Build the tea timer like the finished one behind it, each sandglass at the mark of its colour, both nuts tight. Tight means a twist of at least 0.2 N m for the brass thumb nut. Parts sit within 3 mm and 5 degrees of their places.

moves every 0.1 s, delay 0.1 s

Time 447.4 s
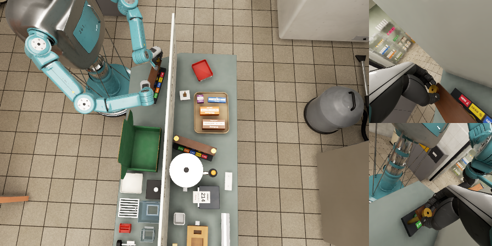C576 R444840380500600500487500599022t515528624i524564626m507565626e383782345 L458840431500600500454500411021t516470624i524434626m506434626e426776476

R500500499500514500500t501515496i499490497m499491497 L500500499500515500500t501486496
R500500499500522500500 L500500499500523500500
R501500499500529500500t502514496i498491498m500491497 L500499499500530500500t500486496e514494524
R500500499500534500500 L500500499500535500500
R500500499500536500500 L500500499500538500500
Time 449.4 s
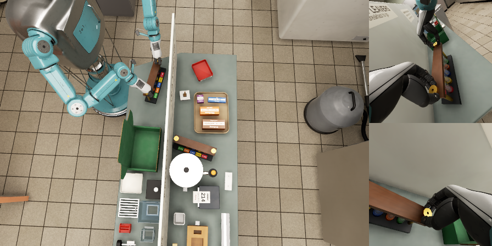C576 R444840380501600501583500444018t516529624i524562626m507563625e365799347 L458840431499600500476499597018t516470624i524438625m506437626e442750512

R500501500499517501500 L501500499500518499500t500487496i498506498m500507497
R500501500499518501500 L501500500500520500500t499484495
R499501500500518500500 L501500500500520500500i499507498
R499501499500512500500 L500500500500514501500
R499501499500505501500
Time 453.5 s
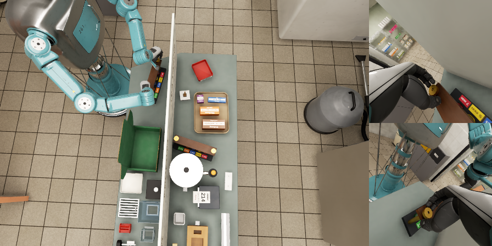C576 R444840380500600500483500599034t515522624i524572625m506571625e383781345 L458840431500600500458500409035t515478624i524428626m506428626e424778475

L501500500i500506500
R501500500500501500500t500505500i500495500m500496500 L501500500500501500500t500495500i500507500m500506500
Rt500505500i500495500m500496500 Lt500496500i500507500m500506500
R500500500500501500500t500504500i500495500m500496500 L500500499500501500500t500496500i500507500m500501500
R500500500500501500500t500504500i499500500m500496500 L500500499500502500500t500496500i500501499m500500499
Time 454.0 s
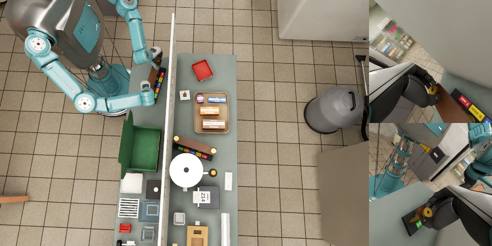C576 R444840380500600500484500599023t515529625i524566626m506567625e384781345 L458840431500600500457500410022t515473624i524436626m506435626e424778475

R500500500500502500500t500499500m500495501 L499500498500503500500t500497499i500504498m500504498
R500500500500504500500t501506498i499496499m500499499 L499500499500504500500t500492497i499507497m500508497
R499500500500508500500t501512497i499492498m500497498 L499500499500508500500t501490497i499509498m500509498e506498507
R499500499500513500500t501513496m500497497 L499500499500513500500t501488497i498510498
R499500499500520500500 L499499499500521500500t501487497m499509497
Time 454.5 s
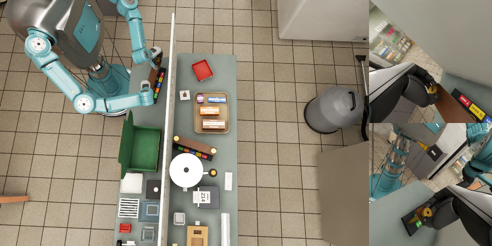C576 R444840380500600500490500600020t515529624i524564625m507564625e382781344 L458840431500600500451500413019t516470624i524438625m507436625e425778476

R500500500500527500500t503512497m500495499e478499484 L499500499499529500500t501486496i498509497
R500500500500532500500m499495498 L499500499499535500500
R499500500501535500500t504513497i499493498 L499500499500537500500
R499500500501535499500 L499500499500537500500e514490529
R499500500500534499500t503514496m500495498 L499500499500536500500t501487496
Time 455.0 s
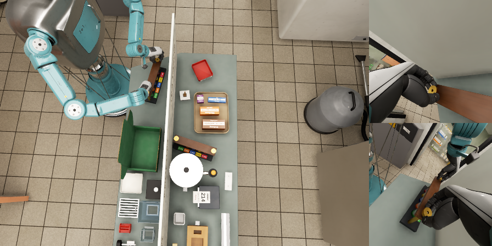C576 R444840380500600499538501592019t514530624i524564625m506564625e371781336 L458840431500600500414500448018t516470624i524439626m506436626e432777489

R500500500500533500500t503515495i499492497 L500499500500535501500t500491498i499507498m500506498
R500500500501534500500t503516495i499491497m500494498 L500500500500536501500
R499500500501537500500i499491498 L500500500500538500500e510487531
R499500501500540500500 L500500500500541500500i499506498
R500500501500542500500 L500500501500544500500e507483532
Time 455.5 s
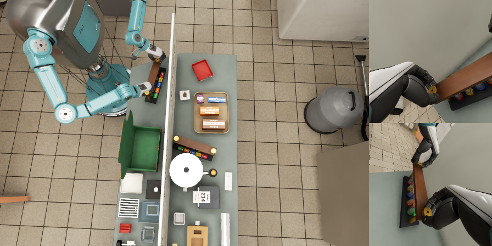C576 R444840380500600500585500553018t515531624i524565625m506564625e361781332 L458840431500600500401500512018t515471624i524439626m506437626e437772504

R500500501500545500500 L500500501500546500500
R501500501500545500500 L500500501500546501500t501488496
R501500500500543500500 L500501501500544501500t501486496i499507498m500507497e505476513
R501500500500538500500 L501501501499539501500t501485496
R501500500500533500500 L500501500499534501500t501485496i498508498m500508497
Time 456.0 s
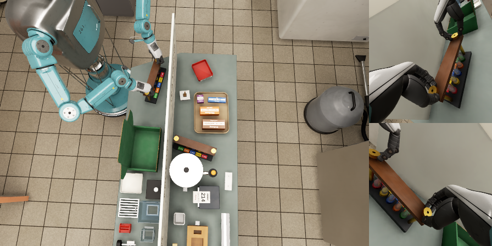C576 R443840380500600500598500480018t514531624i524564626m506563625e362792339 L457840431500600501440499580018t515471624i524439626m506437626e440762517

R501500500500529500500 L501500500500529500500
R501500500500524501500 L502500500500524500500t501487497i498507498m500507498e502485487
R501500500499520501500 L503500500500521500500t501490497i499506498m500505498e499507501
R501500500499519501500 L502500500500520500500t500488497m500506498
R500501500500520501500 L501501500500521500500t500486496i499507498
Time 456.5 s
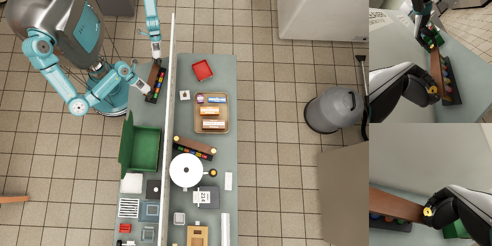C576 R444840380501600500577500437018t515531624i524564626m506563625e367799349 L458840431500600500485500599018t516472624i524439626m507438626e442753514

R500501500500519501500 L500500500500520500500t499484495i499508497m500507497
R500500500500512500500 L500500500499513500500
hold
hold
Rt504515495i498491497m500495498 Lt500485496i498507498
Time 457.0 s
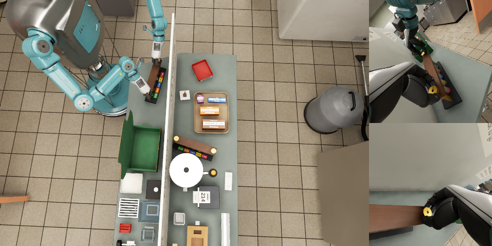C576 R444840380501600500559500419018t515531624i524564626m506563625e371802355 L458840431500600499511501599018t516471624i525440625m507438625e440762516

R500501500499499501500t502507498i499496499m500498499 L501500500501499500500t500493498i499503499m500503499
R501500500500498501500t499500500i500501500m500501500 L501500500501498500500t500501500i500499500m500499500
R500500500500493500500t499499500e499495492 L501500499500493500500
R500500500500488500500t500499500i500502500m500502500 L501500499500487500500t500501500i500499500m500498500
R500500499500484500500t500499500i500502500m500502500 L501500500500482500500t500501500i500498500m500498500
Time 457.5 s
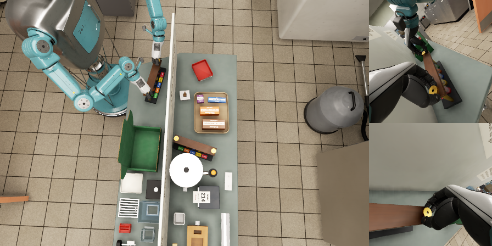C576 R444840380500600500563500422021t514529625i524565626m506564625e371801354 L458840431500600500507500600021t517473624i525438626m507436626e441761516

R500500499500481500500t500497500i500503500m500504500 L500500500500480500500t499503500i500497500m500496500e503478495
R500500500500478500500t500493500i500506500m500506501 L498500500500478501500t499507500i500490500m500493500e501489500
R500500500500476500500t500494500i500505500 L498500500500476501500t499505500i499490499e498510510
R500499500501475500500t501496500 L500499500500473500500t499502500i499494500m499496500
R500499500501471500500t501499500i499501500 L501500500500468500500
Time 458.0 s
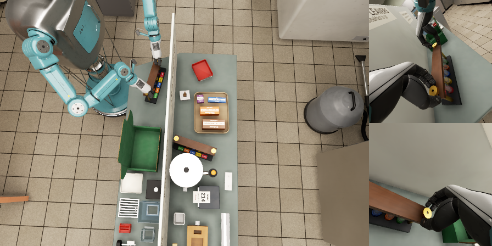C576 R444840380500600499586500449033t514523625i524571626m506570625e366797346 L457840431500600500471500596034t516479624i525430626m507430626e441756516

R500499500500466500500 L501499499500463500500i500501500
R500500499500461500500 L501499499500458499500t500499500
R500500499501457500500i500499500 L501499499499454499500e495522482
R500500499501456500500 L500500499499453499500
R500500499500457500500 L500500499500454500500
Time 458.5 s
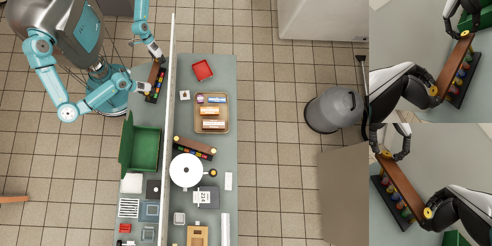C576 R444840380500600499599500510035t515522625i523572626m506571626e360787335 L458840431500600500417500556035t515478624i524429625m506429626e439769515

R500500499500459500500 L500500499501457500500e493514466
R501500499501462500500 L500501500501460500500
R501500500501465500500 L500501500500463500500
R500500501500466500500 L499501500500465500500e492504469
R500500501500466500500 L499500500501466500500
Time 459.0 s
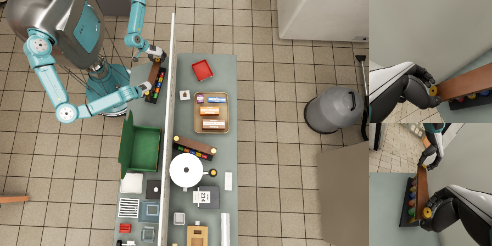C576 R444840379500600500569500572034t515522625i524571626m506571626e365779332 L458840431500600499401500484034t515478624i524429625m506429626e435777499

R500500500500465500500 L500500499501465500500
R500500500500462500500 L500501499500461500500
R500501500500460500500 L501501500500458500500e483503464
R501500500500464500500 L500501500500463500500e486495467
R501500500500472500500 L500500500500472500500
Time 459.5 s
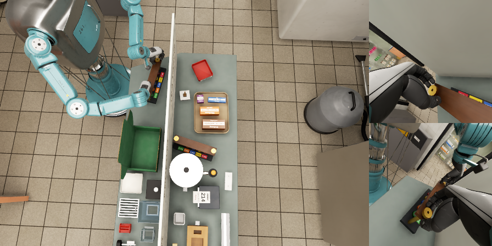C576 R444840379500600500511500599034t515522625i524571626m506571626e377780339 L458840431500600500433500426034t515478624i524429625m506428626e428779482

R500500500499483500500 L500500500500483500500
hold
R500500500
hold
hold
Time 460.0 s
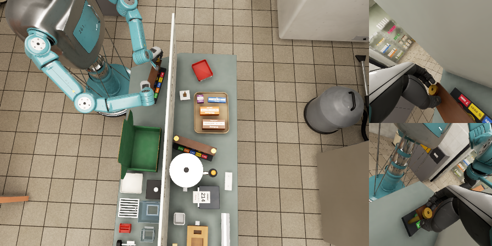C576 R444840380500600500483500599034t515522625i524571626m506571626e384780344 L458840431499600500456499410034t515478624i524429625m506429626e424778475

Rt500505500i500495500m500496500 Lt500496500i500503500m500505500
Rt500506500i500493500m500494500 L501500500t500495500i500504500m500506500
R500500500500501500500 Li500504500
Rt500505500i500493500m500494500 L501499500500501499500t500496500i500504500m500506499
R500500500500501500500t500505500i500499500m500494500 L500499500t500496500i500504500m500500499
R500500500500502500500i500499499m500499499 L500500500500502500500t500496500i500504500
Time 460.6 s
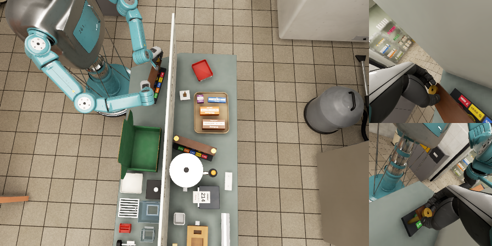C576 R444840380500600500484500599022t516528625i524565626m506565626e383780344 L458840431500600500455500410024t516472624i524434625m506434626e424778475

R500501499500503500500t500503499i499495499m500498499 L500500499500503500500t500496500i500505500
R500501499500505500500t500508498i499491498m500495498 L500500500501505500500t500498499i500501499m500503499e504497503
R500500500500509500500t501510497i499490498m500493498 L500500500500510500500t500493498i499503499m500506499
R500500499500514500500t501512496i499490497m500493497 L500500500500515500500t501487496i498505498m500509497
R500500499500522500500t502513496m500493497 L500500500500523500500t501485495i499506498
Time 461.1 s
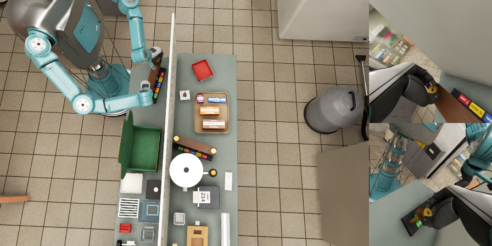C576 R444840380500600500495500600019t515530624i525563626m506564626e382780343 L458840431500600500446500416020t516470624i524436625m506434625e426777477

R500500499500529500500t502515496i498490497m500492497 L500500500500530500500t500488497i499505499m500507498
R500500499500534500500e474497482 L500500500500535500500
R500500499500536500500 L500500500500537500500t499487496i499505499m500508498
R500500499500535499500 L500500500500536500500e514488529
R500500499500534499500 L500500501500535500500
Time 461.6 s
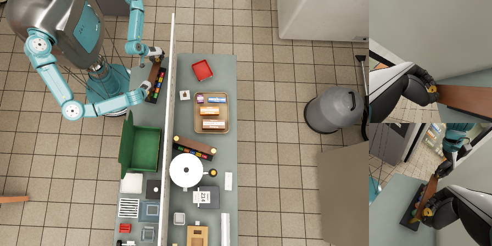C576 R444840380500600499548501588018t515530624i525563626m507564625e370780335 L458840431501600500409500459018t517469624i523438625m506435625e433776490

R500500499500534500500 L501500501500535501500
R500500499501535500500 L501500501500536501500
R499501500500537500500 L501500501500538500500e509486531
R499501500500540500500t503514496 L501500500500541500500t497486495
R500501500500543500500 L502500500500545500500
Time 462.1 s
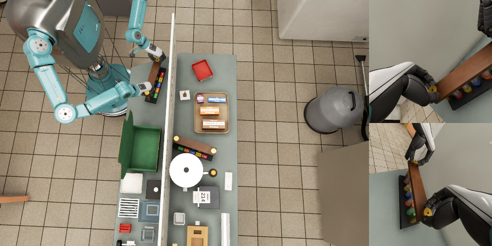C576 R444840380500600500590501543018t515531624i525563626m507564626e362780332 L457840431500600500403500524018t518469624i523438625m506436625e438770505

R500500500500545500500 L502500501500547500500e505480528
R500500500500544500500 L502500501500545500500
R500501500500541500500 L502500501500542501500
R500500500499537500500 L502500500500537501500e505471497
R500500500499532500500 L501501500499533501500
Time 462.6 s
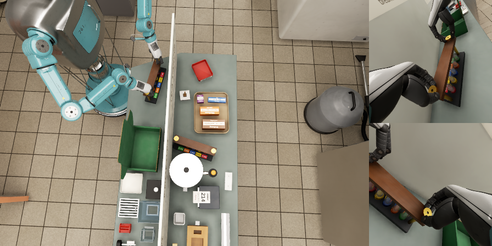C576 R444840380500600501595500470018t516530624i525563626m507563625e363791339 L457840431500600501449499586017t517469624i523438625m506435625e441760517

R500500500500526500500 L502500500499527500500e503470480
R500500500500520500500 L504499499500520500500e501488487
R500500500499517500500 L504500499500517499500e499510503
R500500500499517500500 L503500499500518500500e498528512
R500500500500518500500 L502500499500520500500t497486496i500504499
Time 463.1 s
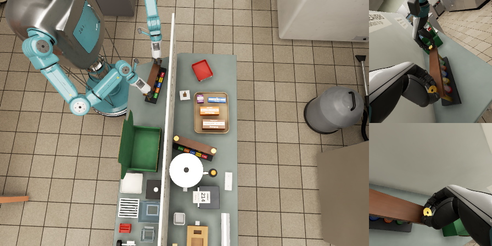C576 R444840380500600500575500434018t517530624i525563626m507563625e369798348 L458840431500600500489500599018t517469624i523438625m506436625e442751513

R500500500500518500500 L501499499500520500500
R500500500500512500500 L501499499499513500500
hold
hold
hold
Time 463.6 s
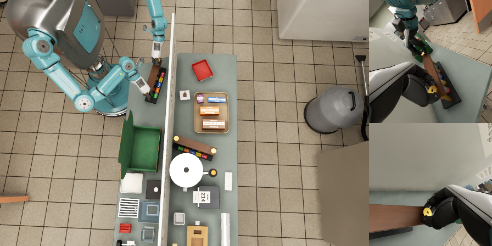C576 R444840380500600500560500420018t517530624i525563626m507563625e372801354 L458840431500600499512501599018t516470624i524438625m506436625e441762516

Rt501508498i499495499m500497499 L501500499501499500500t498493498i500501499m500503498
R500500500500498500500t499500500i500499500m500499500 L501500499501497500500t500499500i500499500m500501500
R500500500500494500500t500499500i500501500m500501500 L501499499500493500500t500501500m500499500
R500500500500489500500t500499500i500502500m500502500 L501499499500488500500t500502500i500498500m500498500
R500500500500485500500t500498500i500502500m500503500 L501500499500484500500t500502500i500498500m500498500
R500500500500482500500t500498500i500503500m500503500e492490484 L501500499500481500500t500502500i500497500m500497500
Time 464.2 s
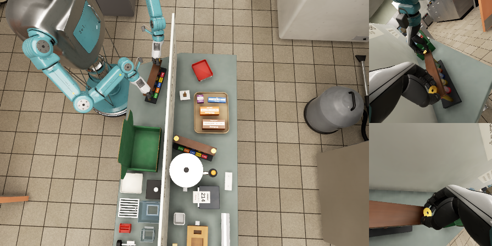C576 R444840380500600500566500425021t517528625i525565626m506564626e371800352 L458840431500600500502500600022t516472624i524437625m506434625e441759516

R500500500500481500500t499492499i499508499m500507499 L499500500500480501500t499506500i500493500m500495500e502478491
R500500499500480500500t499495499i499506499 L498500500500479501500t499506500i500493501e500498502
R500500500500479500500t499496500m500504500 L498500499500477501500t499504500
R500499500500477500500 L501499500500474500500
R500499500500472500500 L502499500500469500500
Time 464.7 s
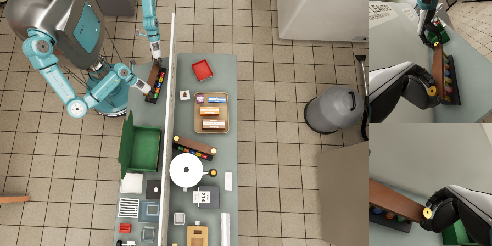C576 R444840380500600499588500452035t516522624i524572625m507572625e366795344 L457840431499600500467500594034t516478624i524429626m506429625e442754515

R500500499501465500500t500501500 L501499499500462499500
R500500499501460500500 L501499499500457499500
R500500499500458500500 L500499499499454499500e495522480
R500500500500457501500 L500500500500453500500
R500500499501457501500 L500500499500454500500
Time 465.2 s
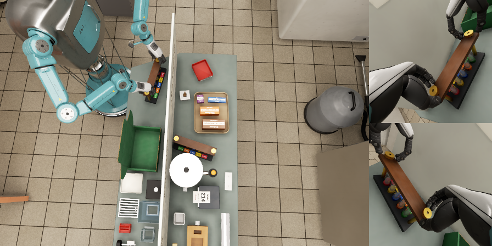C576 R444840380500600499599500513034t516522624i524572625m507572626e361785334 L458840431500600500415500552035t515478624i524428626m506428625e439768514

R501499499501460500500 L500501499500456500500e492515465
R501499499501463499500 L499501500500459500500
R500500500500465500500 L499501500501463500500e491508467
R500500500500466500500 L500501500501465500500e491504467
R500500500500466500500 L500501500501464500500
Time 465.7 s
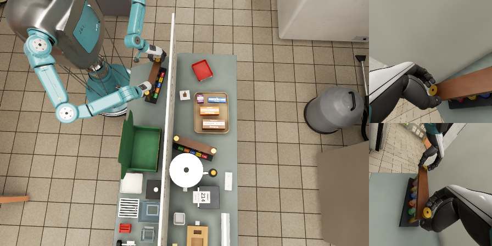C576 R444840380500600500568500574034t516522624i524572625m507572626e365778332 L458840431500600499402500479035t515478624i524428626m506428625e435775497

R500500501500464500500 L500500500500463500500
R501500501500462500500 L500501499500460500500
R501501501500461500500 L500501500500459500500
R500501500500467500500 L500501500501465500500
R500501500500475500500 L500500500501474500500e488496476
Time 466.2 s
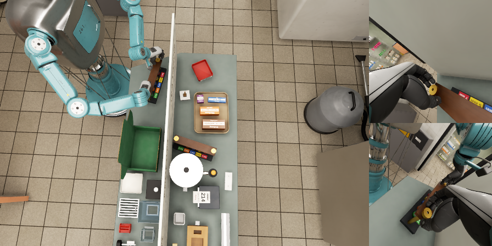C576 R444840380500600500509500600034t516522624i524572625m507572626e378779339 L458840431500600499439499421035t515478624i524428626m506428625e427779480

R500500500499486500500 L500500500500486500500
hold
R500500500
hold
hold
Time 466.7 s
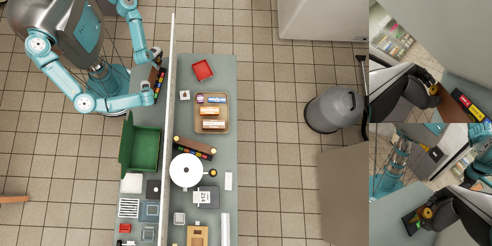C576 R444840380500600500486500599034t516522624i524572625m507572626e383779344 L458840431499600500460500408035t515478624i524428626m506428625e424778474

Rt499505500i499495500m500494500 L501500500t500494500i500506500m500505500
R500500500500501500500
Ri500495500m500494500 L501500500500501499500t500494500i500507500m500505500
Rt500504500i500495500m500494500 L501500500t500495500i500507500m500505500
R500500500500501500500t500504500i500495500m500499500 L501500500500501500500t500496500i500507500m500505500
R500500500500502500500t500504500i500495500 L500500499500502501500t500499500i499502499m500502500
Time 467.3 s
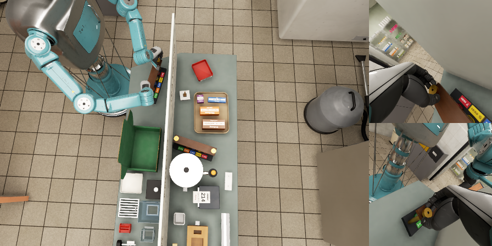C576 R444840380500600500486500599023t515527624i524566625m507566626e383779343 L458840431500600500459500409023t516472624i524435626m506434625e424778474

R500500499500503500500t500499500 L500500499500503500500t500495498i499504498m500502498
R500500499500505500500t501505498m500494498 L500500499500505500500t501488496i498506497m500504497
R500500499500509500500t501510497i499495498m500492497 L500500499500510500500t501484495i498510497m500507497
R500500499500514500500t501511497m499492497 L500500499500516500500
R500500499500522500500t501512497i499494498m499492497e483498487 L500499500500523500500t501486496
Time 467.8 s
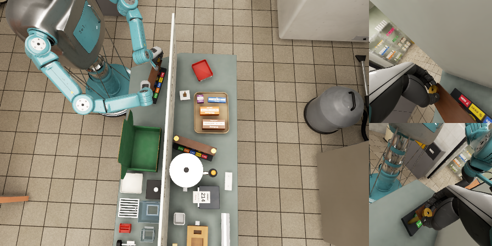C576 R444840380500600500495500600020t515529624i524563626m507565626e381780342 L458840431500600500451500413019t516470624i524436625m506435625e425778476

R500500499500528500500t501513497m499491497 L500499500500530500500
R500500499500533500500t501514496i499493498 L499500500500535500500e516494529
R500500499500535499500i498493498m500490497 L500500500500537500500
R500500499501535499500 L500499500500537500500
R500500499501534500500 L500499500500536500500
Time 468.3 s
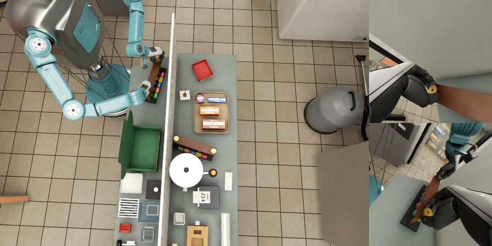C576 R444840380500600499543501590018t515531624i524563625m506565626e370779335 L458840431500600500413500450019t515470624i524437625m507436625e432776489

R500500499500534500500 L500500500500535500500e512488530
R500501499500535500500 L500500500500537500500
R499501499500538500500 L501500500500540500500t501488497i499507498m499505498
R499501499500541500500 L501500501500543501500t501486496i499508498m499506498e508484534
R500500499500544500500 L501499501500546501500i499507498
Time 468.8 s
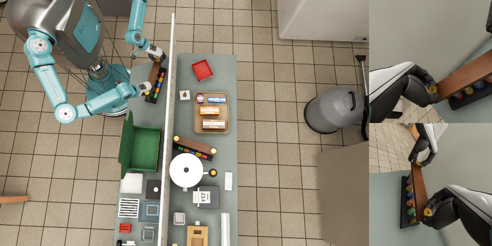C576 R444840380500600500588500548018t515531624i524563625m507565626e362779331 L458840431500600500401500516019t515470624i524438625m506436625e438771505

R500500499500545500500 L501500500500547500500
R500500499499543500500 L501500500500545500500e504479520
R500500499499540500500 L501500500500542501500
R500500499500535500500 L501501500500537501500e505471498
R500500499500531500500 L501501500499532501500
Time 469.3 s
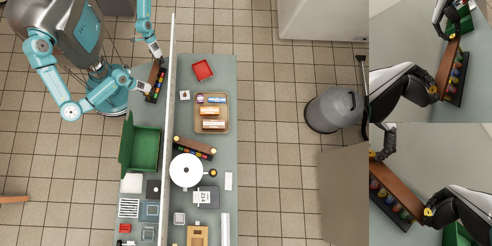C576 R444840380500600500597500475018t516530624i524563625m507564626e364790338 L458840431500600501443499582019t516470624i524437626m506436625e441761517

R500500499500526500500 L501500500500527500500e503473485
R500500499499521500500 L502500499500522499500e501492491
R499500499499518500500 L503500499500519499500
R499500499500518500500e511505513 L502500499500519500500e497528510
R500500499500519501500 L501500499500521500500t499485496
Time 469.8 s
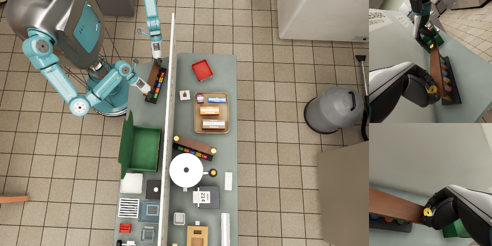C576 R444840380501600500576500435018t516530624i524563625m507564626e370797347 L458840431500600500486500599019t516471624i524437626m506437625e442753513

R500500500500517501500 L501500500499519501500
R500500500500510500500 L500500499499512501500
L500500499
R499500499
hold
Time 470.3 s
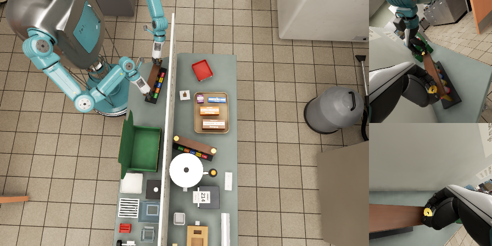C576 R444840380500600500559500420018t516530624i524563625m507564626e373799352 L458840431500600499512501599019t516471624i524437626m506437625e440763516

Rt499513496i499494498m499492497 Lt498487496i499507498m500504498
Rt499506498i500497499m500496498 Lt499494498i500503499m500502499
R500500499500499501500t500499500i500501500m500501500 L501500499501498500500t500501500i500499500m500499500
R499500499500495501500 L501500499501494500500
R499500500500490500500t500499500i500502500m500502500 L500500499500490499500t500501500i500498500m500498500
R499500500500485500500t500498500i500502500m500502500 L499500500500484500500t500502500i500498500m500497500
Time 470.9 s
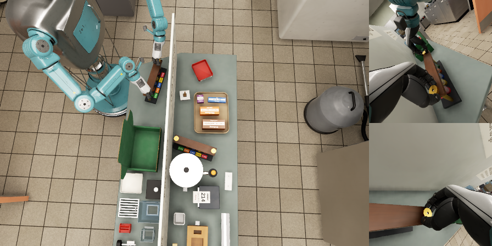C576 R444840380500600500562500421021t516528624i524564625m507565626e373798352 L459840431500600500508500600022t516473624i524436626m506436625e440762516

R500500500500481500500t499497500i500504500m500504500 L500500500500480500500t500503500i500496500m500496500
R500500500500480500500t499493500i500507500m500506500 L499500500500479500500t500505500i500493500m500495500e503478494
R500500500500478500500t499495500i500505500 L498500500500478501500e500497503
R500499500500477500500t499497500 L498500500500475501500t499502500
R500499500501474500500m500501499 L501499500500472500500i500499500m501499501
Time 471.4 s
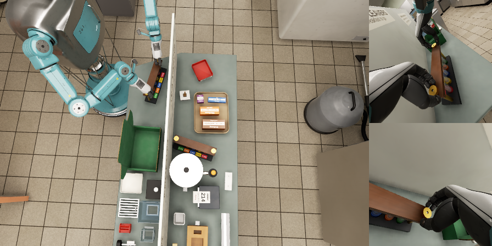C576 R444840380500600499584500445033t516523624i524571625m507571626e368795345 L458840431500600500475500597032t516477624i524430626m506430625e442755515

R500499500501469500500 L501499499500467499500
R500499499500464500500e488477478 L501499499500461499500
R500500499500460500500 L501499499499456500500
R500500499501458500500 L501499499499454500500
R500500500501457500500 L500500499500453500500e495519470
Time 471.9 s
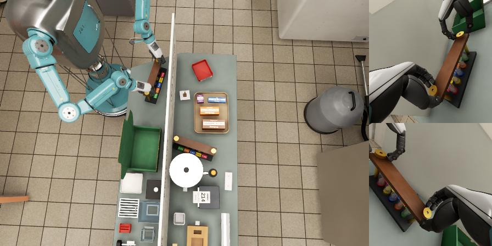C576 R444840380500600499600500501035t515522624i524571625m507572625e362785335 L458840431500600500423500564034t515478624i524429626m507429626e439767516

R500500499501458500500 L500500499500454499500
R500500499500461500500 L500500499501457500500
R501499499500463500500 L500501500501461500500e491511466
R501500500501465500500 L499501500501464500500e491505467
R501500500501466500500 L499501500500465500500
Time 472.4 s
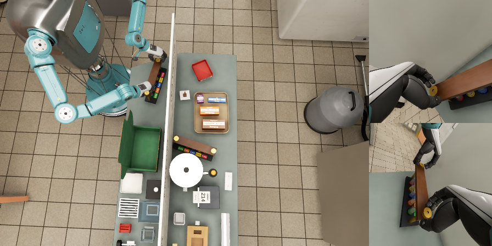C576 R443840380500600499575501567035t515522624i524571625m507572625e365776331 L458840431500600500400500490034t515478624i524429626m507429626e435776501

R500501501500466500500 L500500499500464500500e489505468
R500500501500465500500 L500501499500463500500
R500500500500462500500 L501500499501460500500
R500500500500462500500 L500501500501460500500
R501500501500468500500 L499501500500467500500e486496471
